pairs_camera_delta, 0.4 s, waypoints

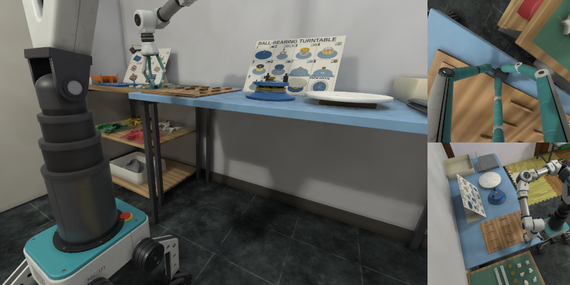R -299 -292 1043, 4 90 44, 46 -41 79, 20, tips 0 -22 200, 13 5 200, -13 6 201. Base. Camera 879, 2 -94 -33

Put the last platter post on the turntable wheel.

position x=+68 y=-15 z=-44 rotation rx=-7.5 ry=+17.5 rz=+16.2 grip=-16 thumb thumb_x=+0 thumb_y=+5 thumb_z=-2 index index_x=-12 index_y=+2 index_z=-3 middle middle_x=+11 middle_y=-1 middle_z=-3 | base forward=+0 left=+0 turn_left=+0.0
